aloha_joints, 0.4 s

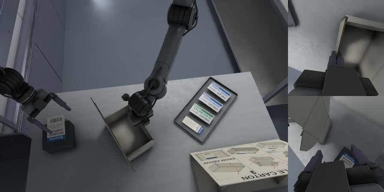R joints 11 34 -29 90 -54 -19 23, 459 -143 1063, 27 58 -77, 91 -41 0, 94. L joints 1 7 -18 75 -24 -72 80, 387 160 919, 0 0 -100, 64 -77 0, 7. Torso joints 754. Base. Camera 691 207 1792, -45 -5 -89, -12 99 0
[0.019, 0.120, -0.311, 1.307, -0.412, -1.262, 1.401, 0.07, 0.199, 0.601, -0.514, 1.566, -0.937, -0.335, 0.409, 1.00, 0.754, 0.000, 0.000, 0.000]

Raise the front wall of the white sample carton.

[-0.043, 0.071, -0.340, 1.358, -0.193, -1.286, 1.657, 0.00, 0.198, 0.601, -0.515, 1.566, -0.936, -0.336, 0.409, 1.00, 0.754, 0.000, 0.000, 0.000]
